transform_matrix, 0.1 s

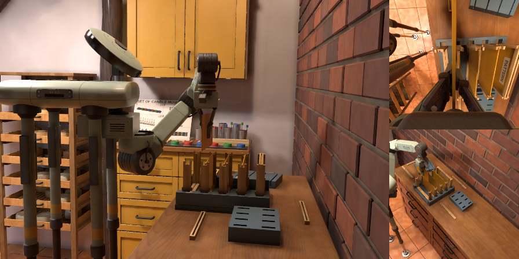R 490 -130 224, 2 0 -100, 97 -23 2, 2. Base. Camera 439 -1553 411, 1 99 -12, 100 0 2
matrix: 0.226 0.974 0.017 0.490 0.974 -0.226 0.003 -0.130 0.007 0.016 -1.000 0.224; gripper: 0.002
base: 0.000 0.000 0.000

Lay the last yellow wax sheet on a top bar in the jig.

matrix: 0.188 0.982 -0.002 0.456 0.982 -0.188 -0.001 -0.171 -0.002 -0.002 -1.000 0.217; gripper: 0.000
